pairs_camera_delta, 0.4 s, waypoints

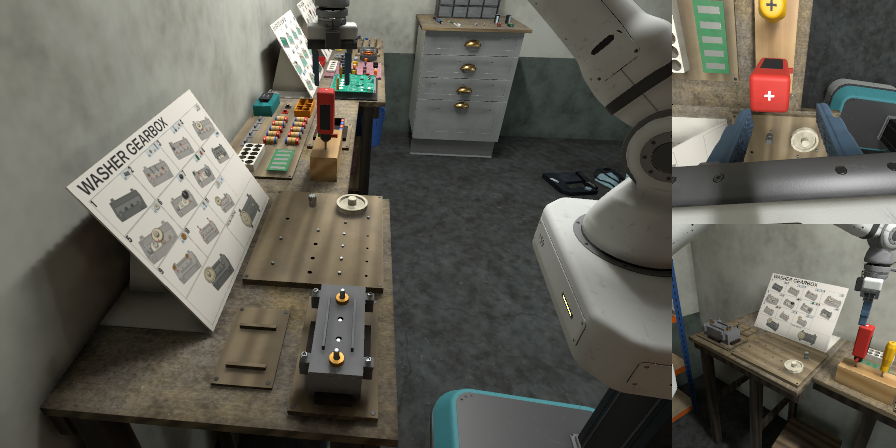R -10 -343 983, -1 82 57, 100 -3 5, 61. Base. Camera 517, 1 -82 -57

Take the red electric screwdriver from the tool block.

position x=-10 y=-9 z=+16 rotation rx=+0.0 ry=+5.2 rz=+4.1 | base forward=+1 left=+0 turn_left=+0.0
